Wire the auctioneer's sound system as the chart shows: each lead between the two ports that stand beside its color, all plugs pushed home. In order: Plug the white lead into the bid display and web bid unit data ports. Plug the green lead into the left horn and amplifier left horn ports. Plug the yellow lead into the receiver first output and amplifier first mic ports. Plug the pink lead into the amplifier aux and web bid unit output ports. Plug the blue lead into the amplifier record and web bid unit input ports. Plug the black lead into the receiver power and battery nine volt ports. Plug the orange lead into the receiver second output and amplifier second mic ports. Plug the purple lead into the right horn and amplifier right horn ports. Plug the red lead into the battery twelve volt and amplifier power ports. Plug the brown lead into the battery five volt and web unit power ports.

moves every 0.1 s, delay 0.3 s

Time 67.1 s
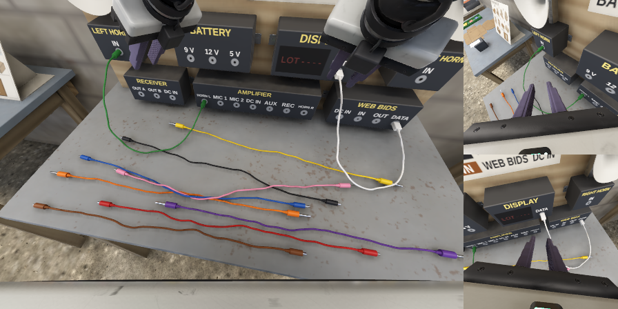C554 R559557340524577559585512449030e610496274 L450558357443572540567511574032e423496291 E500554

R542527484498506495500e522520482 L505547513503486496500
R541527485498505496500e520522481 L505547513503487496500
R535522487498504497500 L504544512502489496500
R526517490499504497500 L503541509502492497500
R515510494e505514495 L502535505502496498500
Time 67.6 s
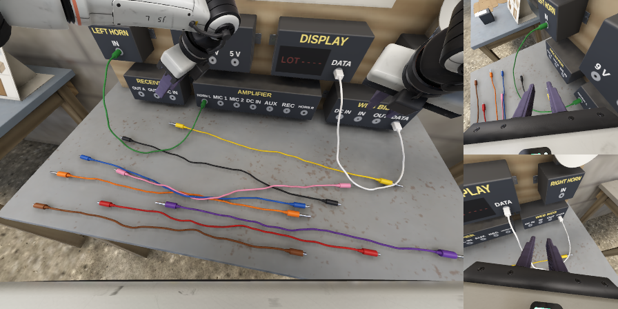C554 R583571332536577553580504440030e624506263 L454582363439575527544504590032e436511300 E500554

R507504498e504512497 L501527502501498499500
L500517501
L500509500
L500505500
hold
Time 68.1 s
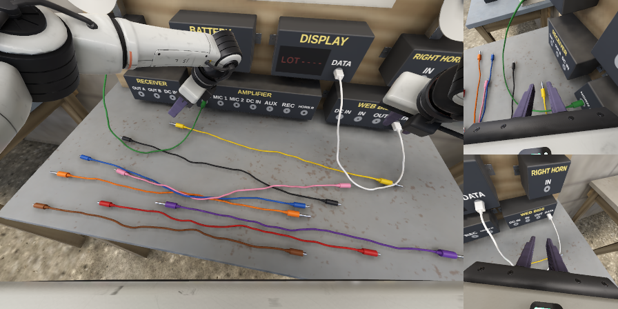C554 R594577328541576551578501437030e631516257 L455602367439577521534500594032e444526303 E500554

hold
L500500500
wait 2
L501508500500500500494
L501516501
L501522501
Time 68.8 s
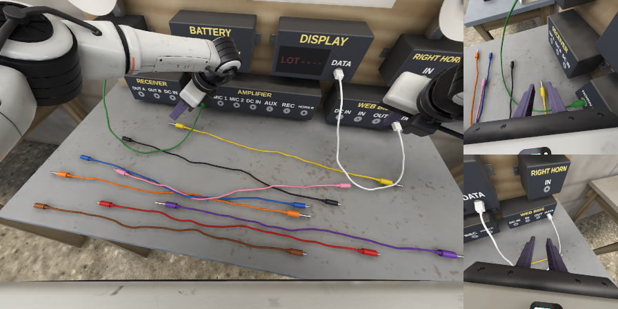C554 R594577328541576551578501437030e631516257 L455604367440577522534500594032e444528303 E500554

L500524501500499500500
L500521501
L500516500
L500513500
L500510500
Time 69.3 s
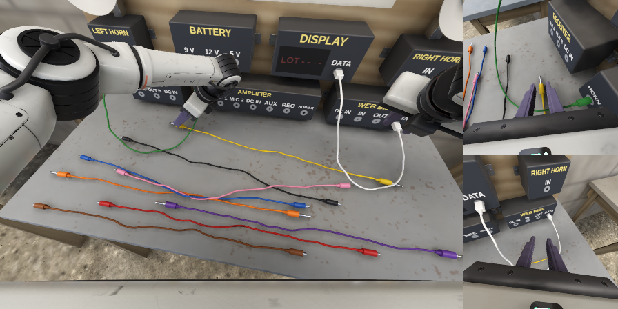C554 R594577328541576551578501437030e631516257 L455614367439577521533500594026e447534303 E500554

L501506500
hold
L500501500500500500474
hold
R500500500
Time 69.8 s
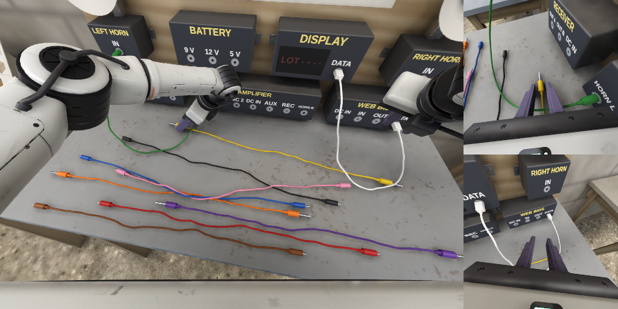C554 R594577328541576551578501437030e631516257 L455619367439576521533500594026e448538303 E500554

hold
hold
R500500500
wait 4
L498497500
L495491500
L490482499
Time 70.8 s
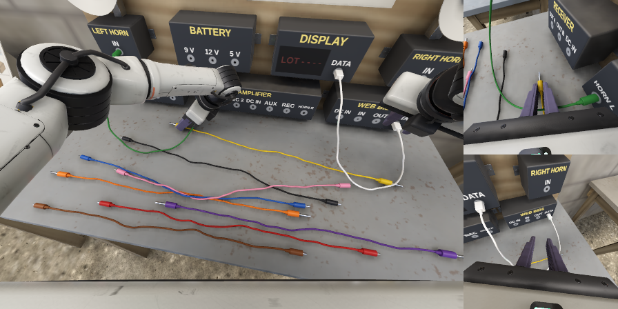C554 R594577328541576551578501437030e631516257 L455619367439576521533500594013e448538303 E500554

L485477498
L478476498
L470478497
L463481496
L460483496
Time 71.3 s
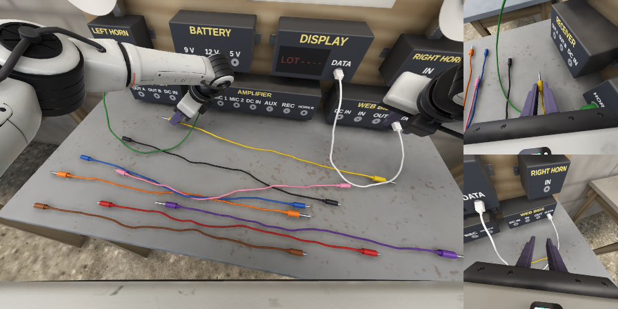C554 R594577328541576551578501437030e631516257 L450610367439577522533500594013e442532304 E500554

L459483496
L459483496
L458484496
L458484496
L460484496
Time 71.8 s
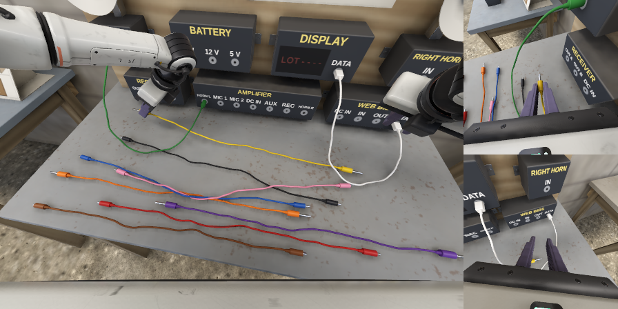C554 R594577328541576551578501437030e631516257 L429600364439577521533500594013e423522300 E500554

L464485496
L473489497
L482492499
L491496499
hold
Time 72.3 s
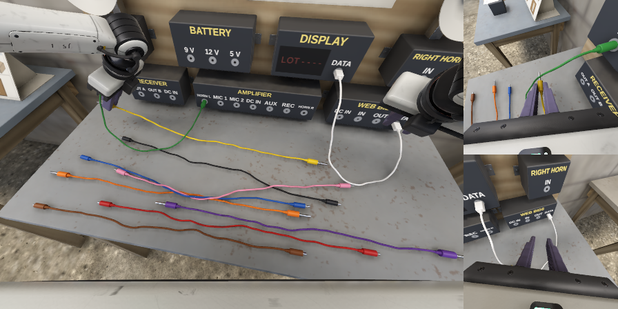C554 R594577328541576551578501437030e631516257 L407591362440577521533500594013e404515291 E500554

L500500500
hold
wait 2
R497501499500503500500
R494502498500505500500
R489504497500509500500 L501501500
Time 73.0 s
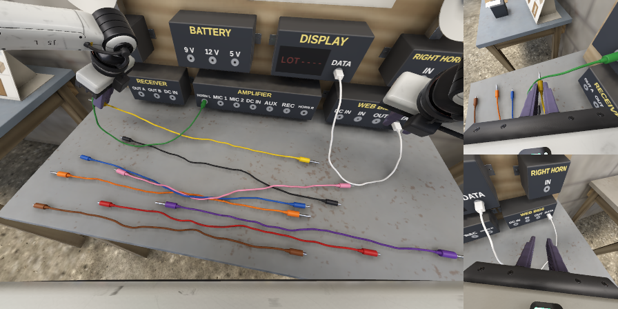C554 R594577328541576551578501437030e631516257 L404590362439577521533500594013e403515291 E500554

R485506495499512500500
R481508494499515500500 L501500500
R479508493500517500500 L501500500
R479508492500517500500 L502500500
R479509492500517500500 L502500499
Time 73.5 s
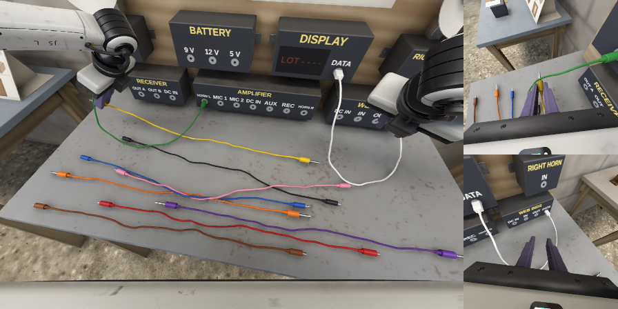C554 R589579327547576544569500427030e624512266 L405590362439576521533500594013e403515291 E500554

R479509494500517501500 L502500499
R478508496500516501500e467494523
R479508500500516500500e464491521 L502500500e503497500
R480508504500517500500e466496519
R481508508500517501500 L502499500
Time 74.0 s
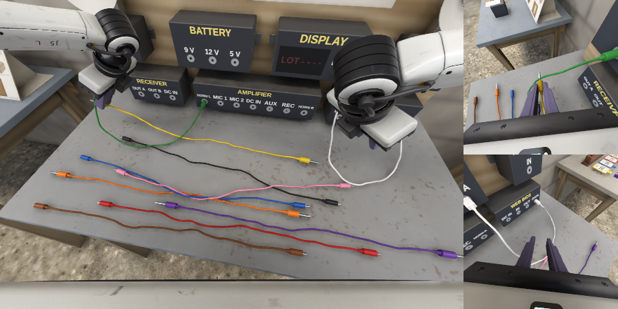C554 R577584323559576527541500409030e607509285 L406590361439577521533500594013e403515291 E500554

R481509511500517501500e470505516
R481508513500516500500e467502514 L502500500
R481508513500516500500e469505512
R481509512500516501500 L502500499
R482510512501515501500
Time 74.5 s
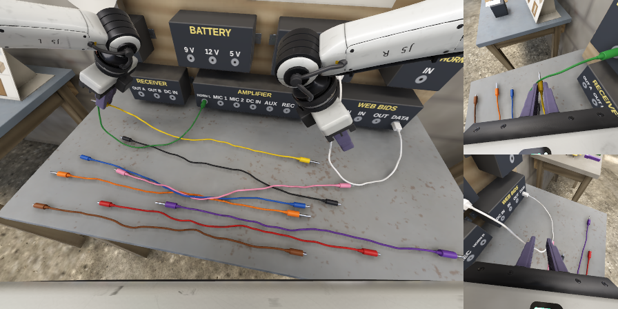C554 R566588325564576506509500400030e588508295 L407590361439577521533500594013e404514291 E500554

R485513510501512500500 L501500500
R489517507500509500500 L501500500
R494520504500505500500
R498520502
R500514500
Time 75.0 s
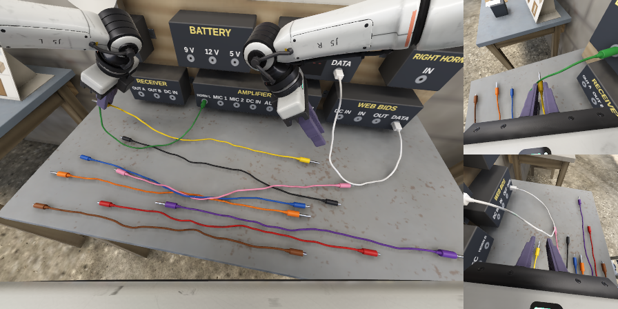C554 R556594331563576487480500402030e572515302 L407590361439577521533500594013e404514291 E500554

R500508500
R500504500
R500502501
R500501500
hold
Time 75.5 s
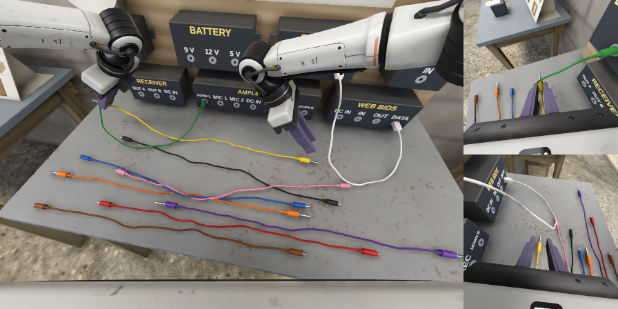C554 R554602332563576484476500403030e569521303 L408590361439577521533500594013e404514291 E500554

R500500500
hold
hold
R499508500500501500497
R498516500
R498521500
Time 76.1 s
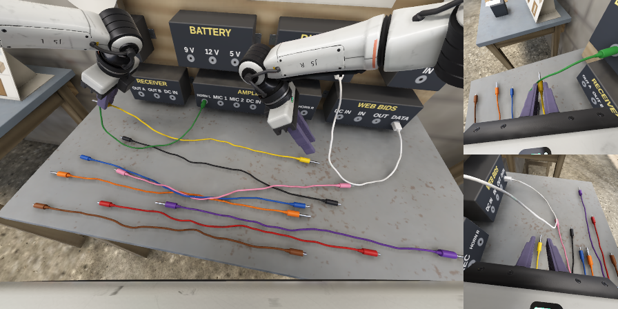C554 R555603332562576484476500403030e569521303 L408590361439577521533500594013e404514291 E500554

R498523500501500500500
R499521500
R499517500
R500513500
R500510500
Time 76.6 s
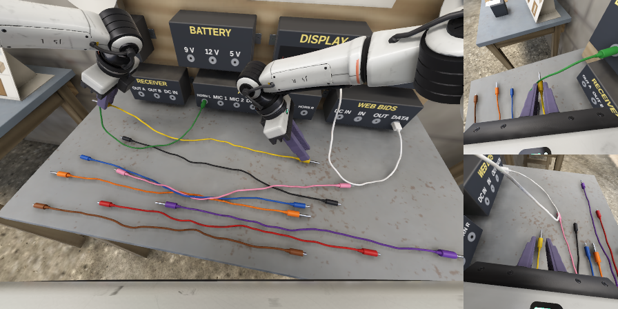C554 R554613332562576484475500403027e567527304 L408590361439577521533500594013e404514291 E500554

R500506500
hold
hold
R500500500500501500474
hold
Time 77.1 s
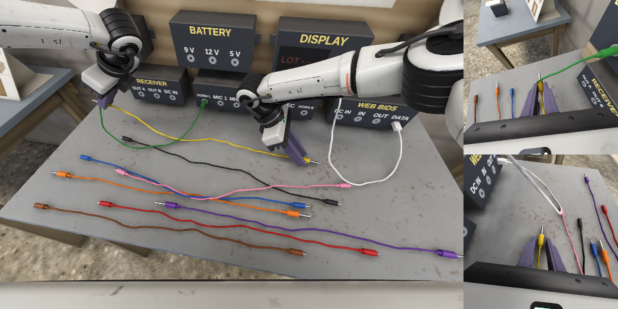C554 R553618332562576484475500403027e565531305 L408590361439577521533500594013e404514291 E500554

hold
hold
hold
hold
hold
hold
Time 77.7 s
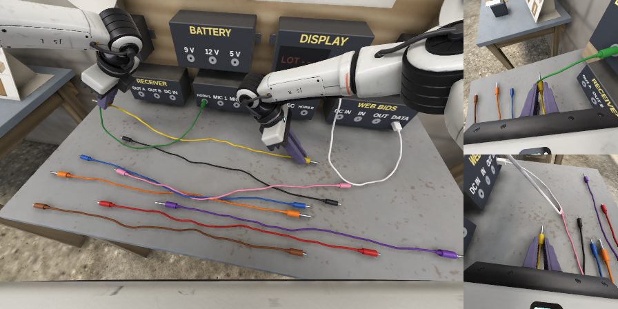C554 R553618332562576483474500403014e565531305 L408590361439577521533500594013e404514291 E500554

R499494500
R497487500
R495477499500499500500 L499499497500501500500
R493469496500498500500 L499498494500502500500
R492464489500495501500 L498494486499504500500
R492462481500492501500 L496491477499507501500
R493462473501490500500e512466491 L494488469499509501500
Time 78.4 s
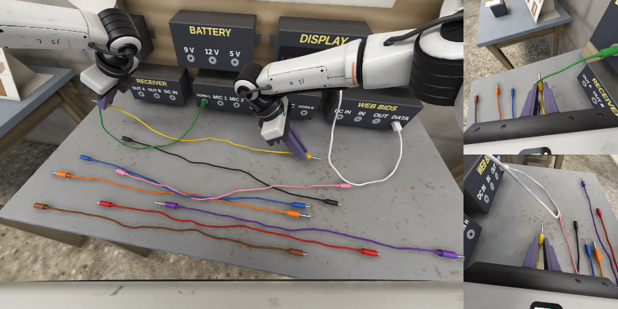C554 R552611332562577485475501403014e566528304 L407590360439577522534500594013e404513291 E500554

R493463468501488500500e507458487 L493486464499510502500
R493465468501487500500e504458485 L493486463498511502500
R492468471501487501500e504467486 L494487465498511502500e471499470
R488475482501486501500e502483492 L496490474498511502500e474508474
R483482495501485501500 L498493485498512502500
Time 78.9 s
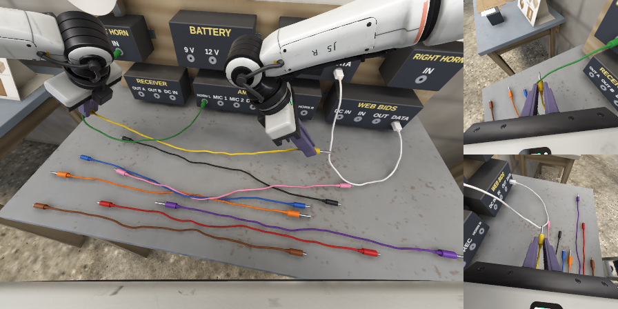C554 R548590319563578499494503400014e571509300 L405584345442575531549502587013e392508280 E500554

R477491508501484501500 L499497495498513502500
R474497517502483501500 L500499502498514502500
R472500520502482501500 L501500506499515502500e489509488
R472500521502482501500 L503500507499515502500e487515488
R472500522502482502500 L502499507499515502500e490512488
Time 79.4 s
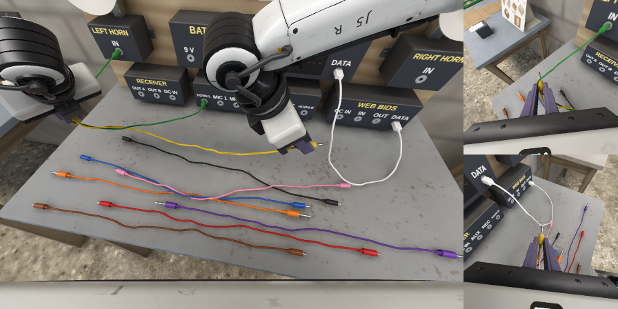C554 R539580315558579519524506403014e570499296 L404580336449575542569506572013e379510266 E500554

R472501521502482502500 L502500507499515502500
R471501521503482502500 L503501507499515502500
R471502521503482502500 L503503506499515502500
R472506521502482501500 L503507506499515502500
R471511520502482501500 L503511506499515502500e491515487
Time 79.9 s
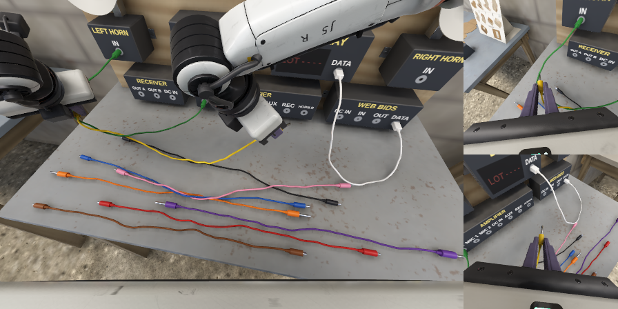C554 R523580327546579540555510417014e562499297 L405580340460574554586511549013e373515259 E500554

R471514520503482502500 L503515506499515502500e492516488
R471516520503482502500 L502518505499515502500
R471517520502482502500 L503518505499515502500
R471517519502482502500 L503519505499515502500
R470517519502482502500 L503519505499515502500e495513490
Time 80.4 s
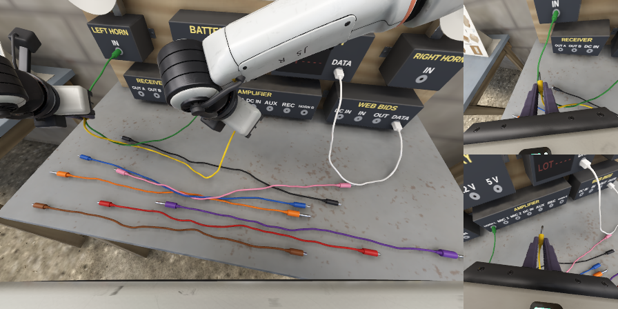C554 R507585338527578557579515441014e558503298 L406585343474574562596516522013e369522253 E500554

R471517519502482502500 L503518506499515502500e496512492
R474516518502484502500 L503517510499513501500
R478514517502486501500 L505515516499511501500
R486512517502491501500 L507513527499508501500
R494511516501495501500 L507510537500504501500
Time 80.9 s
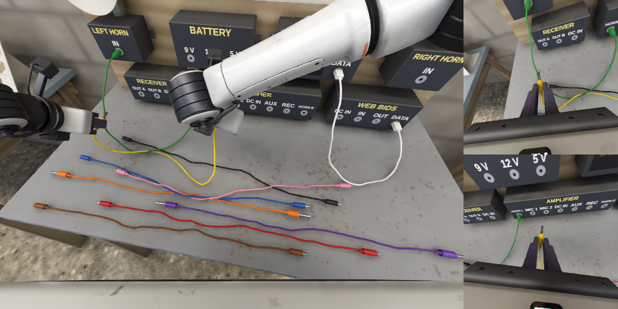C554 R490595349504576565594519471014e555510301 L408596346489575566598520494013e367528248 E500554

R499510515 L509507543500502500500
R502509515 L509506546
R503509516 L508507542
R504510518 L507509535e521499530
R504511520 L505510526
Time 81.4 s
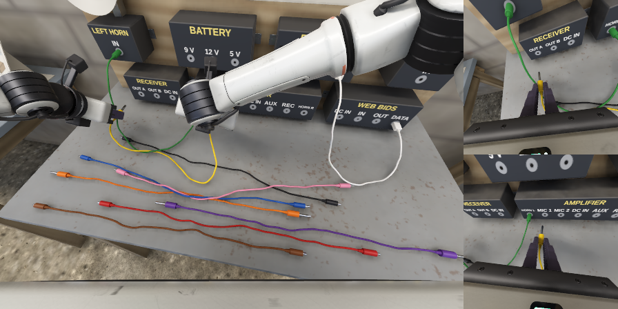C554 R485602358495575566596521484014e554517303 L412603367496576565596520483013e374526265 E500554

R504510519 L503510517
R502508513 L501508509
R501504508 L500504505
R501502504 L500502502
L500501501
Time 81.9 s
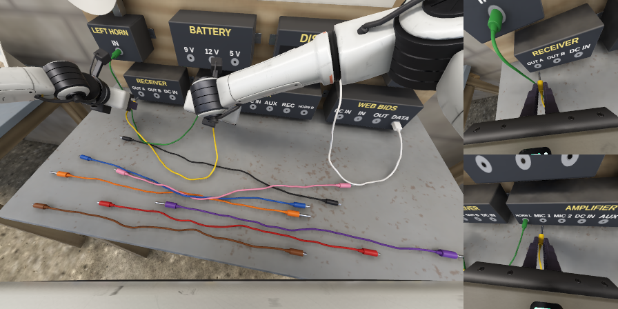C554 R487607367495575566596521483014e554521303 L414607380496575566596520483013e382527276 E500554

R500500501
R500500501 L500501500
hold
hold
hold
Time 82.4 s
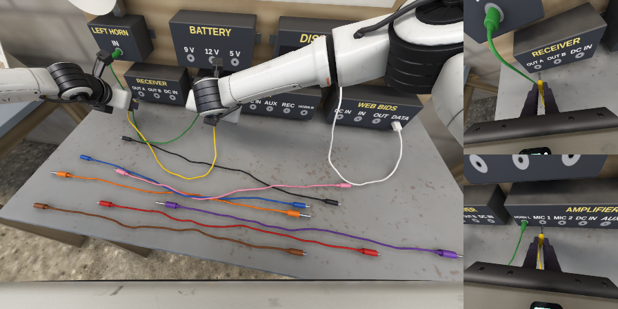C554 R487608369495575566596521483014e554523304 L414608381495575566596521483013e383528277 E500554

R501500502 L500499503
R501500505 L500499507
R501501507 L501500509
R501501507500499500500 L502500509
R501500507 L501500508
R501499508 L501500508
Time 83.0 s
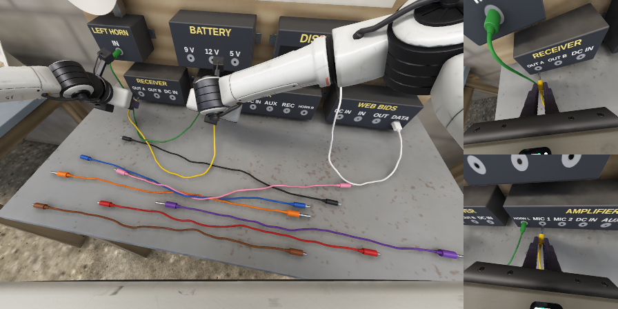C554 R487608371495575566596521483014e554523304 L414608383495575566596520483013e384528278 E500554

R501500507 L501500507
R501500506 L501500506
hold
hold
hold
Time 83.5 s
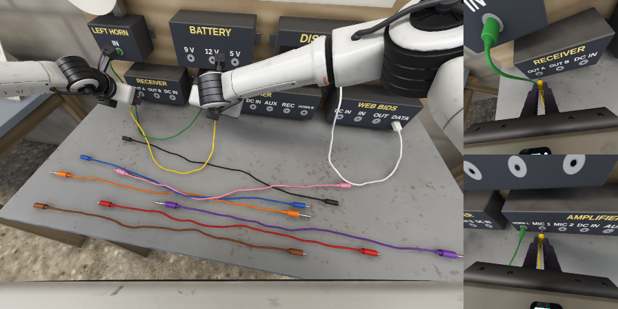C554 R488608375495575566597521484014e554524304 L415608387495575566596521483013e387528281 E500554

R501500505 L501500504
R502500509 L502500508501500500500
R502500513501501500500 L502500512
R503500514502501500500 L503500514501500500500
R504500518 L503500515502500500500
R504500522 L503500518
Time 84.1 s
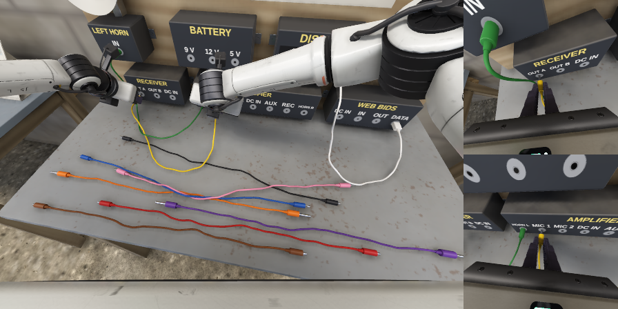C553 R488608377495575566597521484014e554525304 L415608389495575566596521483013e388528283 E500554

R505500524 L503500518
R504500519504501500500 L503500516
R503500518 L503500516503501499500
R504500518 L503500517
hold
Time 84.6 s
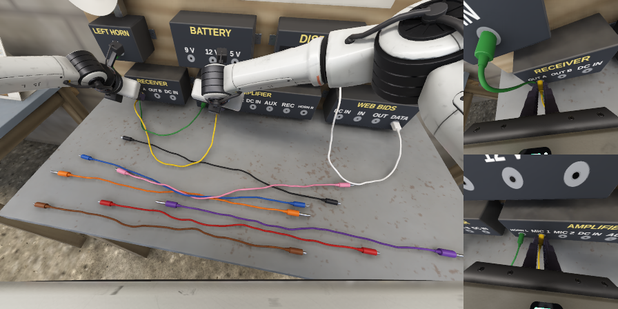C553 R489608381495576565596521484014e553527305 L416608394495575566596521484013e392530287 E500554

hold
R503500509502500500500 L502500509503501500500
R501500502501500500516 L501500502501500500516
R500500500501500500500 L500500500
hold
